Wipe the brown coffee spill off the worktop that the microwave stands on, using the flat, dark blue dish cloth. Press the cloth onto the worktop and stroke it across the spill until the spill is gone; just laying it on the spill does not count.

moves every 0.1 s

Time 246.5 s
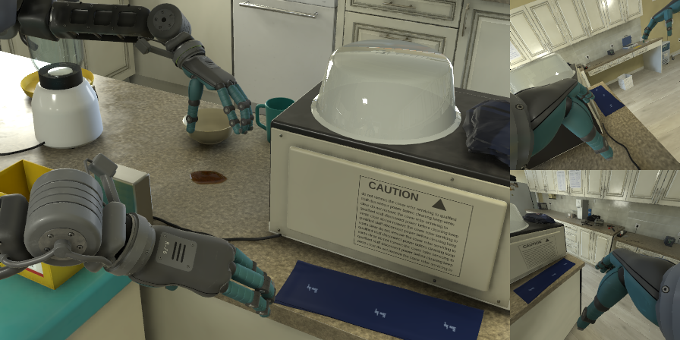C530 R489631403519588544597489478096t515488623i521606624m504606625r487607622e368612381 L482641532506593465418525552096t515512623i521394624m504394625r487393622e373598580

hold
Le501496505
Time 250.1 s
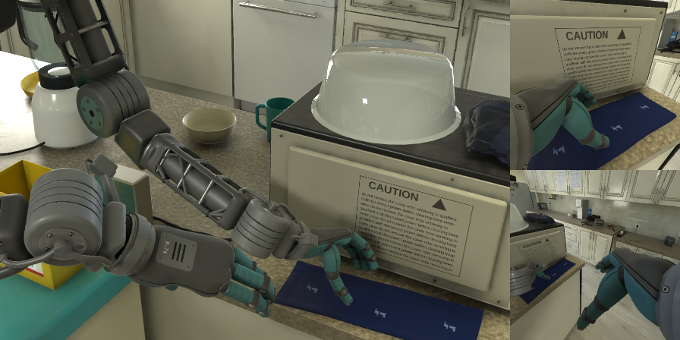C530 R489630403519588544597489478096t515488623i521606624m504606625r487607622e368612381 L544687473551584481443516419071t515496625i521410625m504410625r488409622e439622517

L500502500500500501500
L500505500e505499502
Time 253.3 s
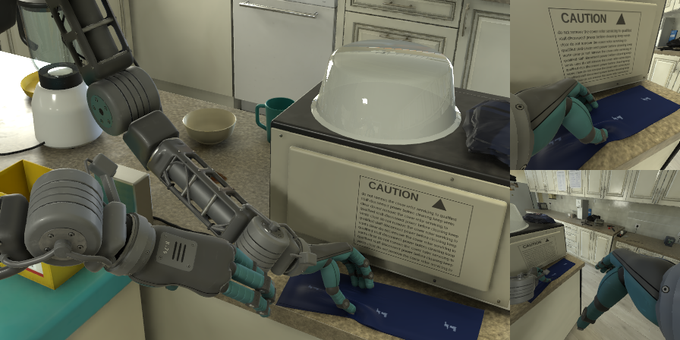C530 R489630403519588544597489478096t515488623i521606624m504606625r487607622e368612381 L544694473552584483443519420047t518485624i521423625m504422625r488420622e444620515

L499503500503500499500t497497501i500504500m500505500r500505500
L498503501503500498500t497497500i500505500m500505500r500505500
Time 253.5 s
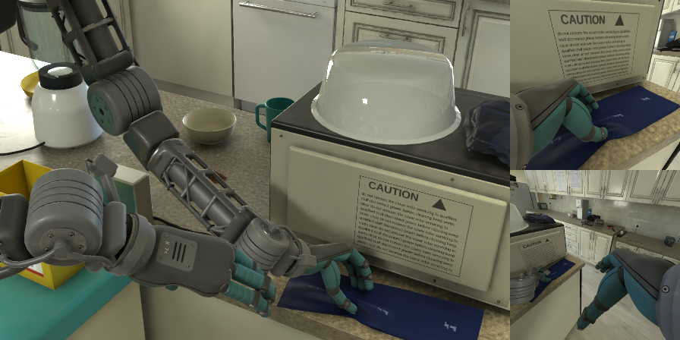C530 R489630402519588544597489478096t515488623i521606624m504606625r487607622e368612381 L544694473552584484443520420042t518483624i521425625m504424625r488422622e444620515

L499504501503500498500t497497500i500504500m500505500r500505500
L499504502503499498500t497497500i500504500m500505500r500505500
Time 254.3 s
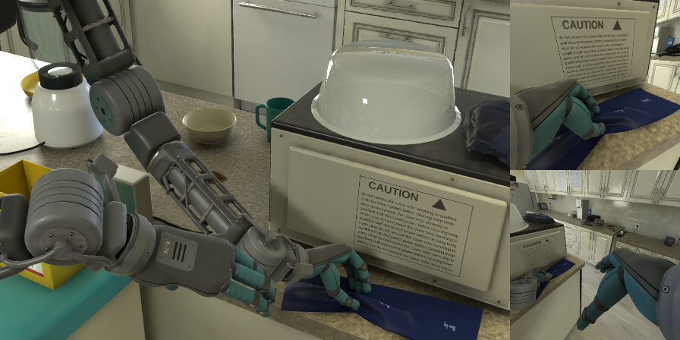C530 R489630403519588544597489478096t515488623i521606624m504606625r487607622e368612381 L544694473556582489444528422020t517473624i521436625m504437625r487431622e445619513

L498504500502500499500i500504500m500505500r500506500
L497504500502500499500t498497500i500504500m500505500r500507499
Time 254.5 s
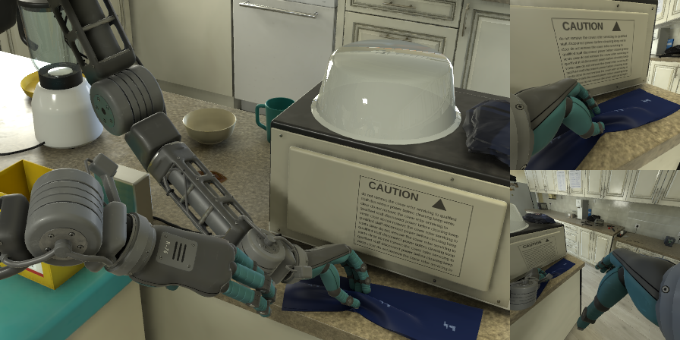C530 R489630403519588544597489478096t515488623i521606624m504606625r487607622e368612381 L544694473557582491445530422016t517471624i521439625m504441625r487432623e446618512

Li500504500m500505500r500507499
Lt498497500i500505500m500505500r500507499
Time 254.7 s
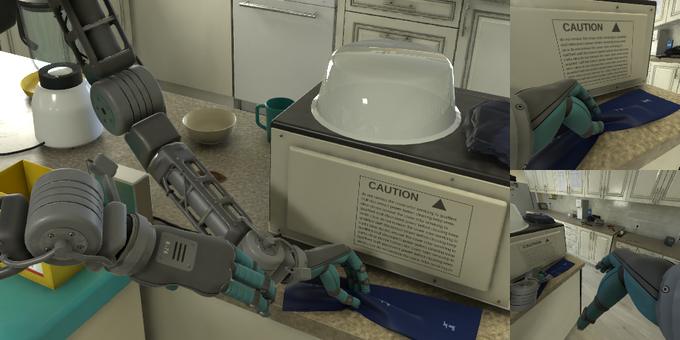C530 R489630403519588544597489478096t515488623i521606624m504606625r487607622e368612381 L544694474557581491445531423011t516469624i521441625m504444625r488434622e446618512

L498504499500500500500t499497501i500505500m500505500r500507499
Li500505500m500505500
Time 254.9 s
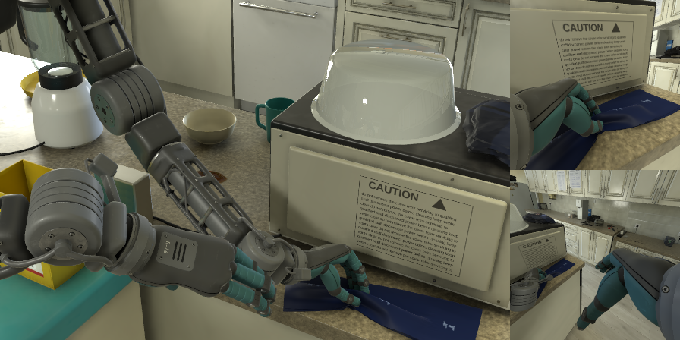C530 R489630403519588544597489478096t515488623i521606624m504606625r487607622e368612381 L544694474558581492445531423007t516468624i521444625m504446626r488435622e446618512

Lt499496500i500505500m500505500r500507499
Lt499495500i500505500m500505500r500507499
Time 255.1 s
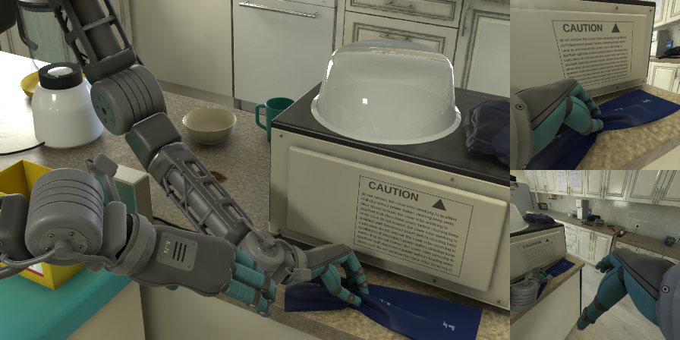C530 R489630403519588544597489478096t515488623i521606624m504606625r487607622e368612381 L544694474558581492445532423003t516466625i521447626m504449626r488435623e446618512

Lt499495500i500505500m500504500
Lt500494500i500506499r500508499
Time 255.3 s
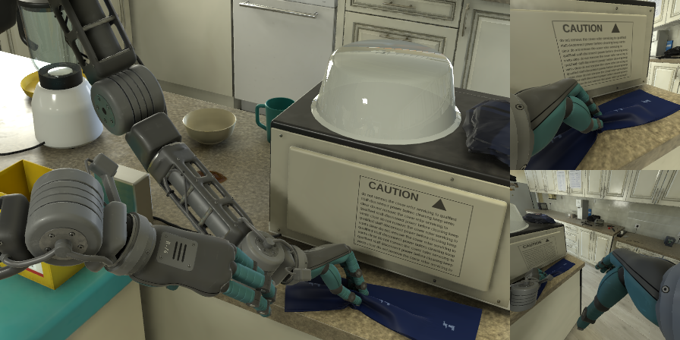C530 R489630403519588544597489478096t515488623i521606624m504606625r487607622e368612381 L544694474558581492445532423000t515465625i521449626m504451626r488436623e446618512

Lt500492499m500503499
Lt501487496i499508497m500505497r500515499
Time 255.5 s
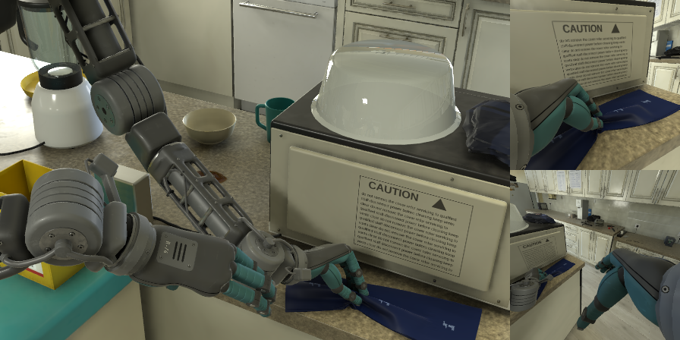C530 R489630403519588544597489478096t515488623i521606624m504606625r487607622e368612381 L545694474558581492445532423000t515465626i522449626m504450627r487437623e446618512

Lt503471488i498517493m501510495r500516499
Lt505458477i497526487m502514492
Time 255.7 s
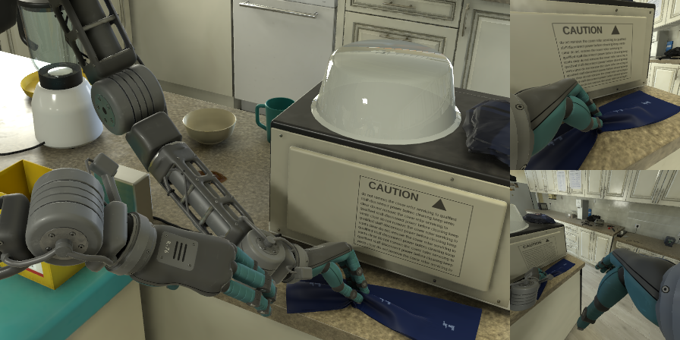C530 R490630403519588544597489478096t515488623i521606624m504606625r487607622e368612381 L545693474558581493445532423000t515464626i520449626m504451626r486442625e446618512

Lt506455474i497529485m502515491
hold
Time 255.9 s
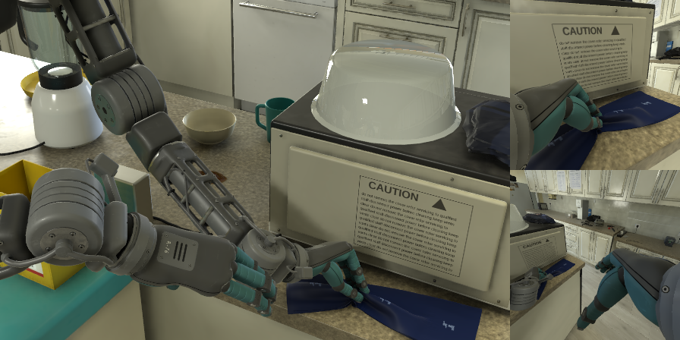C530 R490630403519588544597489478096t515488623i521606624m504606625r487607622e368612381 L545693474558581493445533423000t515463625i521449626m503451626r486442625e446618512

hold
hold
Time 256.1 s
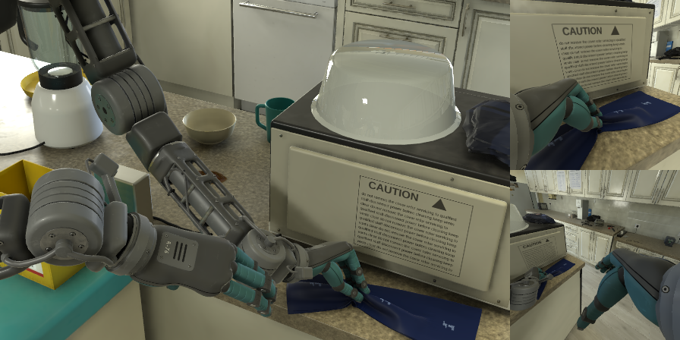C530 R490630403519588544597489478096t515488623i521606624m504606625r487607622e368612381 L545693474558581493445533423000t515463625i522449626m503451626r486443625e446618512

Lt507455474
hold
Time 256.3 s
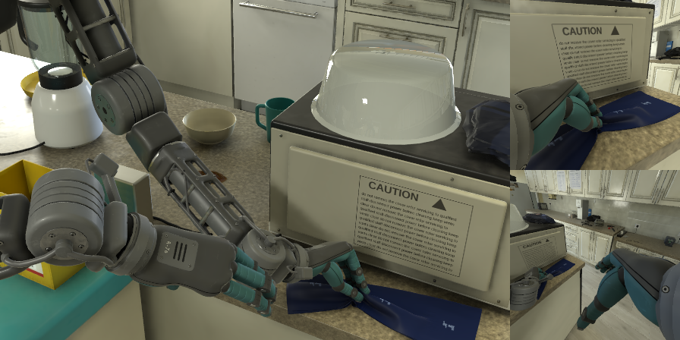C530 R490630403519588544597489478096t515488623i521606624m504606625r487607622e368612381 L545693474558581493445533423000t515463625i522449626m503451626r486443625e446618512

hold
hold
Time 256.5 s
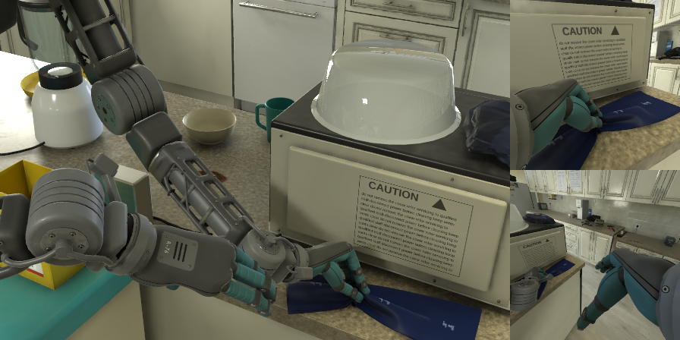C530 R490630403519588544597489478096t515488623i521606624m504606625r487607622e368612381 L545693474558581493445533423000t514463625i522450626m503451626r486442625e446618512

hold
hold
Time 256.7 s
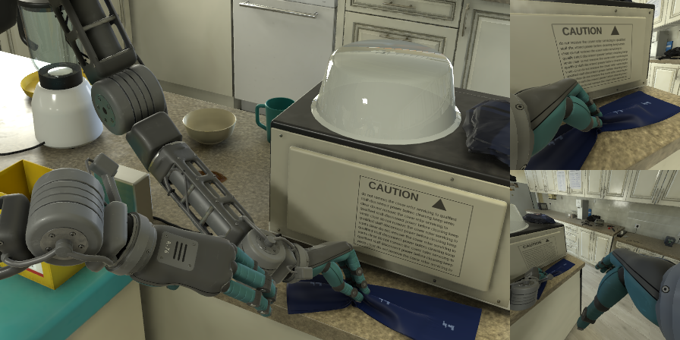C530 R490630403519588544597489478096t515488623i521606624m504606625r487607622e368612381 L545693474558581493445533423000t514463625i522450626m503451626r486442625e446618512

L494495500497497501500
L489488501496494501500
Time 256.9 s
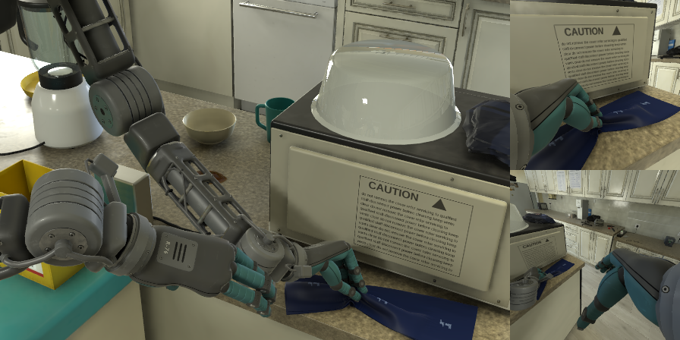C530 R489631402519588544597490478096t515488623i521606624m504606625r487607622e368612381 L543692474557582493447531421000t514463625i522450626m503451626r487451623e445619512

L487475503496492499500
L486464507497490499500t505461480i497524488m502513493r500501499e483509514
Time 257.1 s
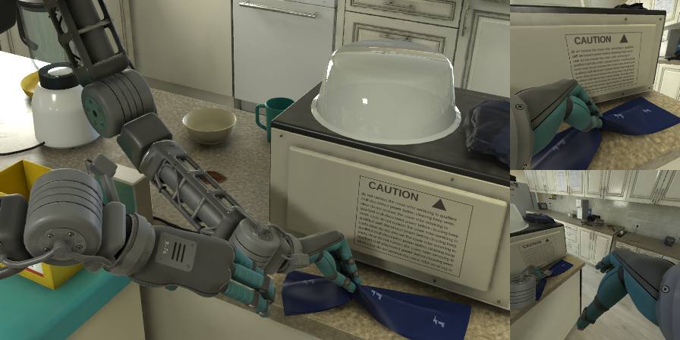C530 R489630402519588544597489478096t515488623i521606624m504606625r487607622e368612381 L541688474558581494450530419000t514463625i522450626m503451626r487453622e441621514

L480457510497488499500t504468486i497520491m502510494e487508521
L475456512497487499500t505466484i497521490m502511494e486508519
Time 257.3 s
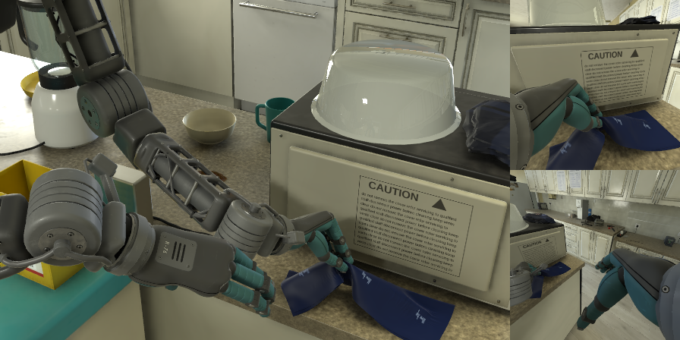C530 R489630402519588544597489478096t515488623i521606624m504606625r487607622e368612381 L536676477559581498460528413000t515463625i522450626m506451627r487453621e438623519

L471458515497487499500t505462480i497523488m500513492e480508514
L467461517498486500500t506458477i496526486m499515491e476507510
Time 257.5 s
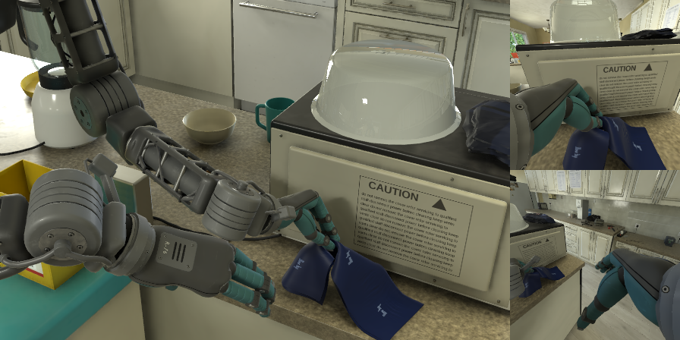C530 R489630402519588544597490478096t515488623i521606624m504606625r487607622e368612381 L530667480559580502468526409000t515463625i522449626m506450627r487453621e434624522

L463464521498486500500t507455474i496528485m500516491e475506509
L461468523498486499500
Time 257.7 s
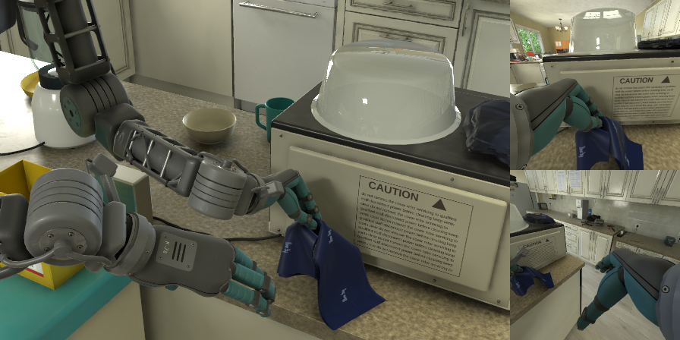C530 R489630402519588544597489478096t515488623i521606624m504606625r487607622e368612381 L522660485559581507477524406000t514462625i522449626m504451626r487453621e429626524

L459473526498486499500
L460477528498486499500
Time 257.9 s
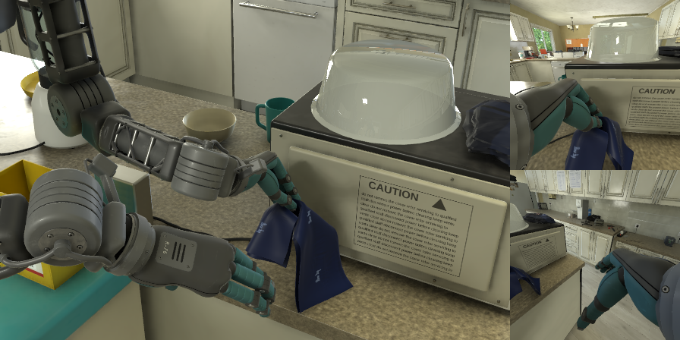C530 R489630402519588544597490478096t515488623i521606624m504606625r487607622e368612381 L513654491558580511487523404000t514462625i521449626m504451627r487453621e422627527

L461480533498486499500
L463483537498486499500e473501517
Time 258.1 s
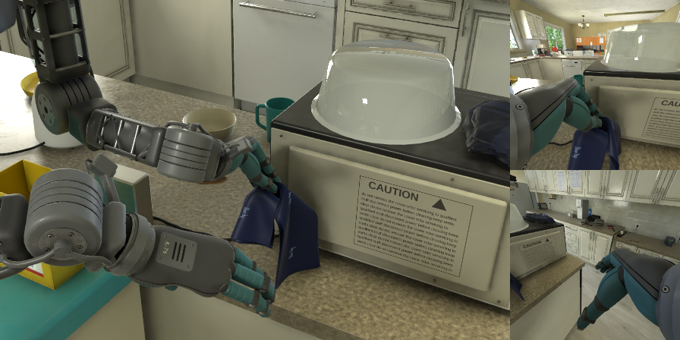C530 R489630402519588544597490478096t515488623i521606624m504606625r487607622e368612381 L505650498558580515496521402000t514462625i521449626m504451627r487453621e416627529

L467488541498486499500e475500519
L471492544498486499500e475499520
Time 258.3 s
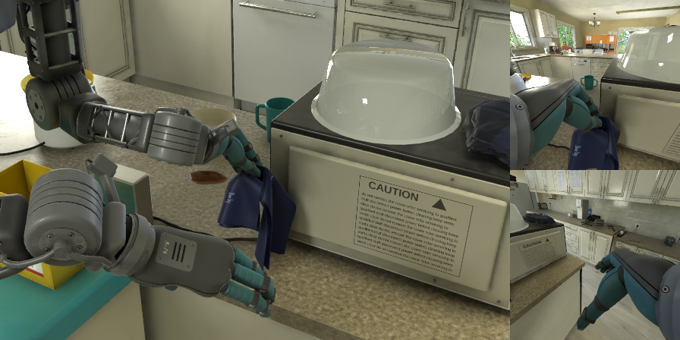C530 R489630402519588544597490478096t515488623i521606624m504606625r487607622e368612381 L499648507557580519506519402000t514462625i521449626m504451627r487453621e410627534

L474496547498486500500e475497520
L476499549498486500500e475495520
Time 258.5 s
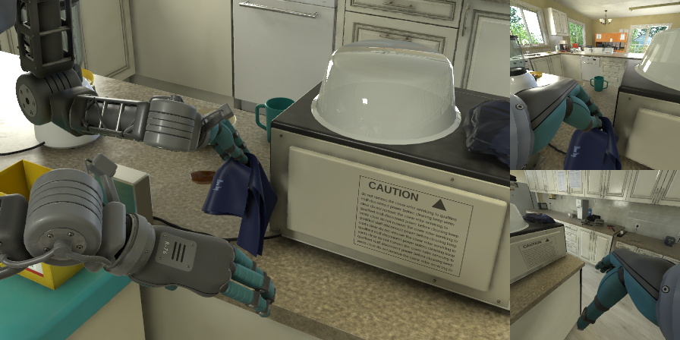C530 R489630403519588544597489478096t515488623i521606624m504606625r487607622e368612381 L493647517554581523516517403000t514462625i521449626m504451627r487453621e405627538

L477501550498486499500t507458477i496526486m502515492e474494519
L476502549498486499500t505465483i497522489m501512493e473493518
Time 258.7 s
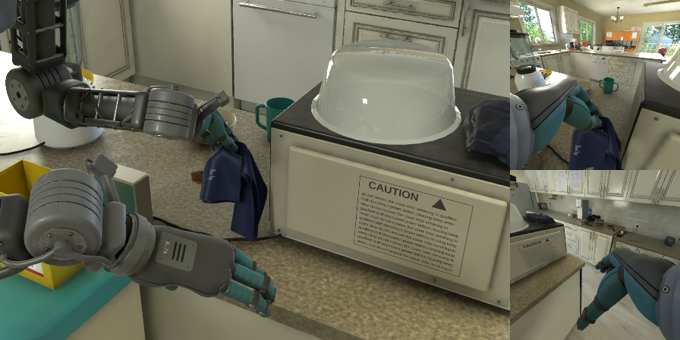C530 R489631402519588544597490478096t515488623i521606624m504606625r487607622e368612381 L488647528553581527526515405000t514462625i522449626m503451627r487453621e399626542

L475502548497486499500t504473488i497517492m501510494e473491516
L474501548497486499500t503476491i497515493m500509495e472490515
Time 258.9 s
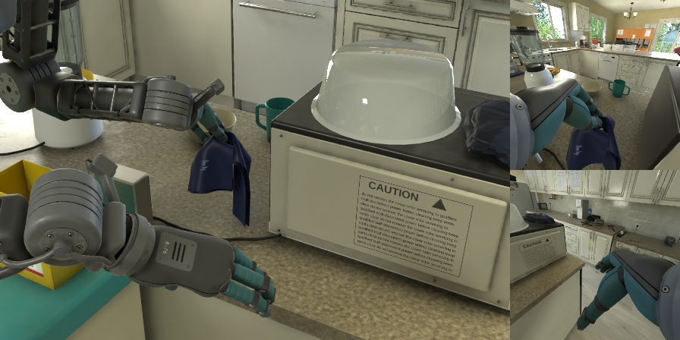C530 R489630402519588544597489478096t515488623i521606624m504606625r487607622e368612381 L483647538550581530535513407000t515462625i524450626m503450627r487453621e393624546

L473501547498486500500e472488513
L472501547498486500500i494514494e472487511
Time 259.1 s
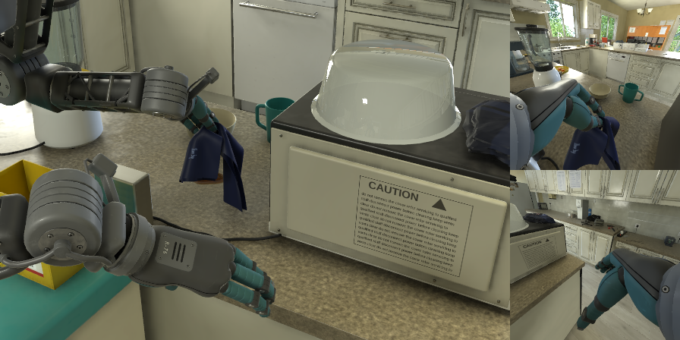C530 R489630403519588544597489478096t515488623i521606624m504606625r487607622e368612381 L477648548547582534544511411000t516462625i527452625m503451626r487453621e387621549

L472501546498486500500i493512495e472486511
L471501546498487500500e474485514
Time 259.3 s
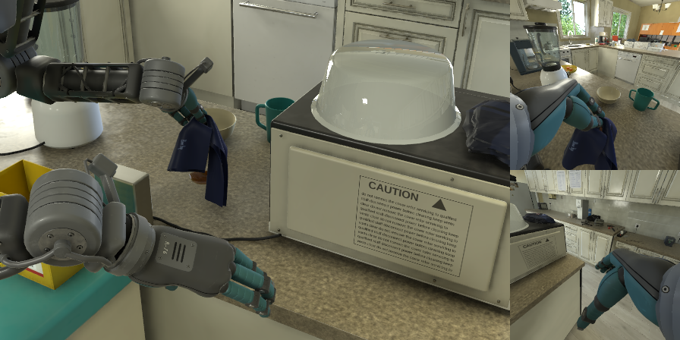C530 R489631403519588544597490478096t515488623i521606624m504606625r487607622e368612381 L470648558544582537553510416000t516462625i527452625m503451626r487453621e381618551

L471500545498487499500e477483519
L471500545498487499500e478482518
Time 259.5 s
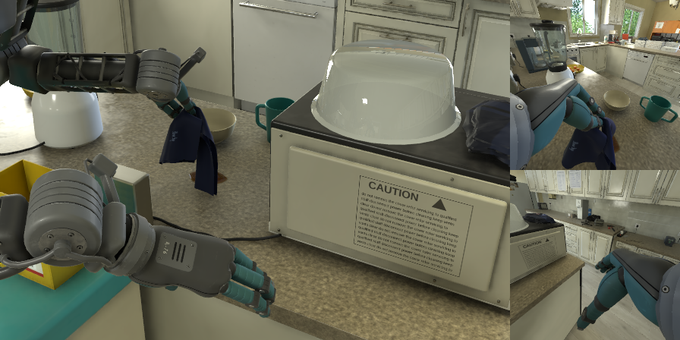C530 R489631403519588544597490478096t515488623i521606624m504606625r487607622e368612381 L464648568541582539561508421000t516462625i527452625m503451626r487453621e376614555

L472500542498487500500e480482514
L475501538498488500500e483483513
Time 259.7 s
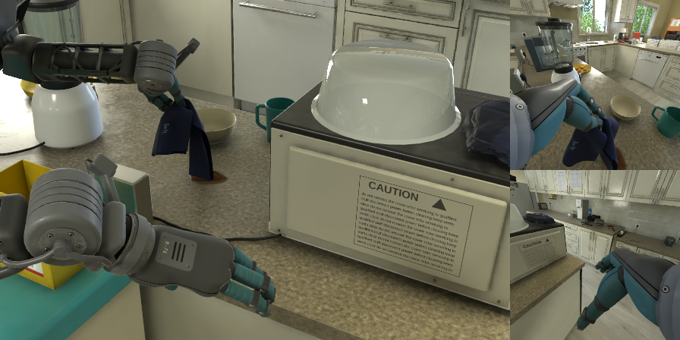C530 R489630403519588544597489478096t515488623i521606624m504606625r487607622e368612381 L458648577537583542568506427000t516462625i527452625m503451626r487453621e372611558

L479501532498490500500e486485511
L484500526499493500500e490488511
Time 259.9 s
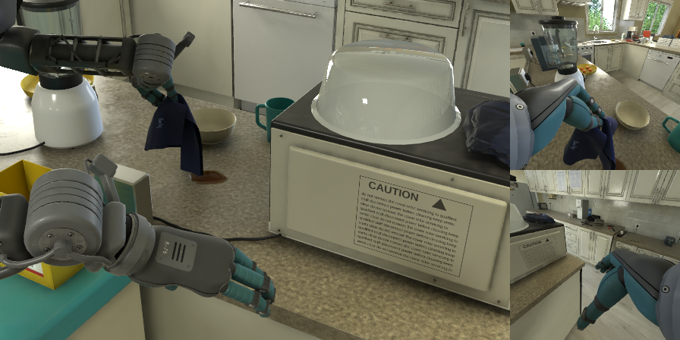C530 R489630403519588544597490478096t515488623i521606624m504606625r487607622e368612381 L455648582535583543572505431000t515462625i527452625m503451626r487453621e368607561

L491500514499496500500e495493508
hold
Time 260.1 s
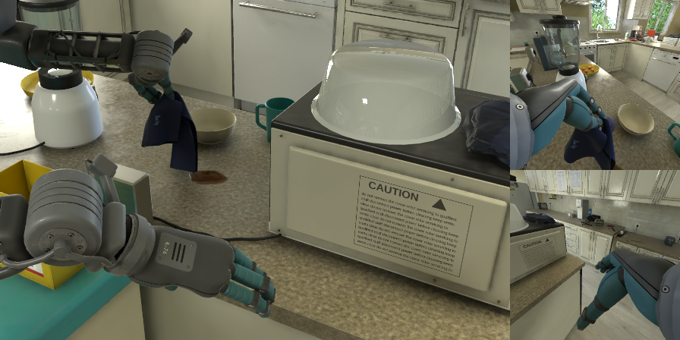C530 R489631403519588544597490478096t515488623i521606624m504606625r487607622e368612381 L452648586534584543574505433000t515462625i527452625m503451626r487453621e367605563

hold
hold
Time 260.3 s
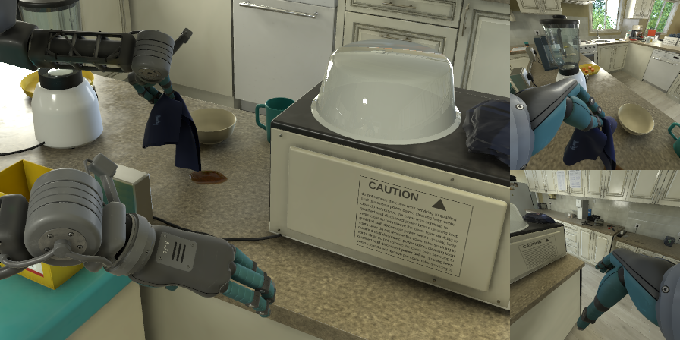C530 R489630402519588544597489478096t515488623i521606624m504606625r487607622e368612381 L452648586534584543574505433000t515462625i527452625m503451626r487453621e367605563

hold
hold
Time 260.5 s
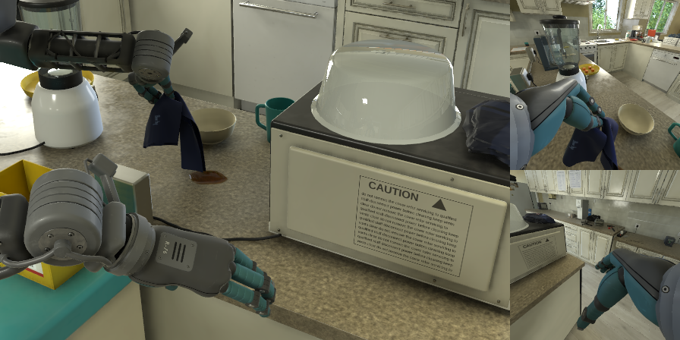C530 R489630403519588544597489478096t515488623i521606624m504606625r487607622e368612381 L452648586533584543574505433000t515462625i527452625m503451626r487453621e367605563

hold
hold
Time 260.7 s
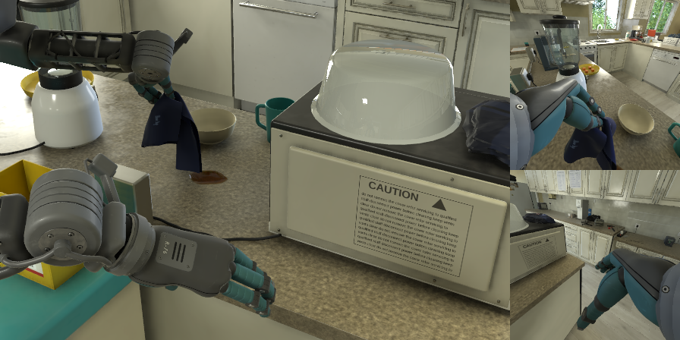C530 R489630403519588544597489478096t515488623i521606624m504606625r487607622e368612381 L452648586533584543574505433000t515462625i527452625m503451626r487453621e367605563

hold
hold
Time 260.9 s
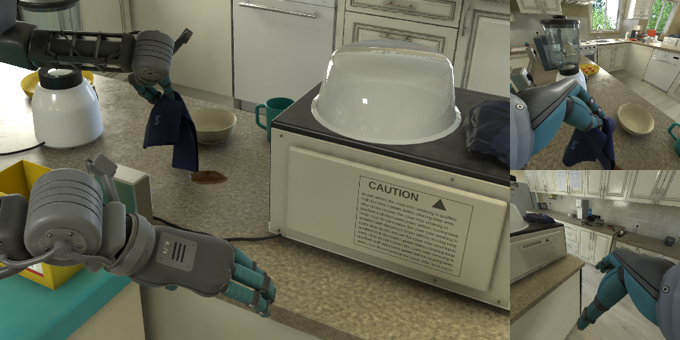C530 R489630403519588544597489478096t515488623i521606624m504606625r487607622e368612381 L452648586533584543574505433000t515462625i527452625m503451626r487453621e367605563

hold
hold
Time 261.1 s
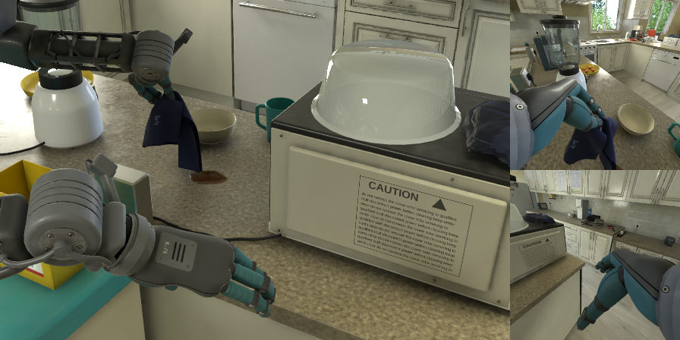C530 R489630403519588544597489478096t515488623i521606624m504606625r487607622e368612381 L452648586533584543574505433000t515462625i527452625m503451626r487453621e367605563

hold
hold
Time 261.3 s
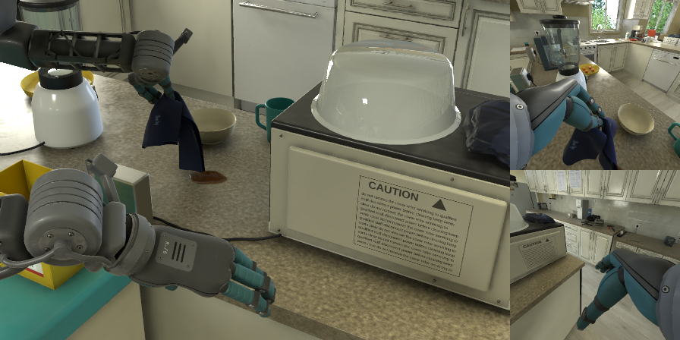C530 R489630403519588544597489478096t515488623i521606624m504606625r487607622e368612381 L452648586533584543574505433000t515462625i527452625m503451626r487453621e367605563

hold
hold
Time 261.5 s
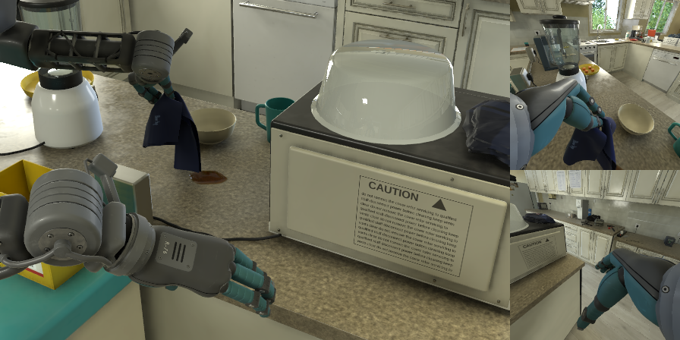C530 R489630403519588544597489478096t515488623i521606624m504606625r487607622e368612381 L452648586533584543574505433000t515462625i527452625m503451626r487453621e367605563

hold
hold
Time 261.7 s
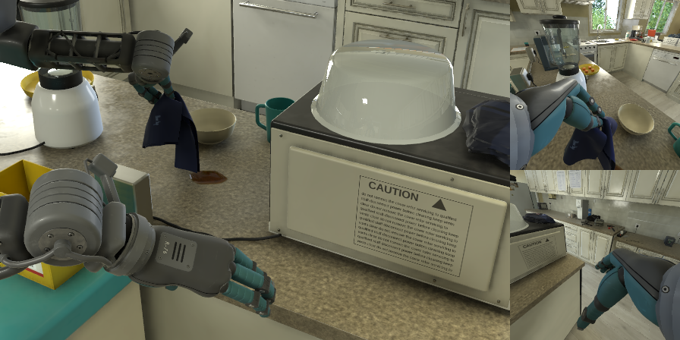C530 R489630403519588544597489478096t515488623i521606624m504606625r487607622e368612381 L452648586533584543574505433000t515462625i527452625m503451626r487453621e367605563

hold
hold
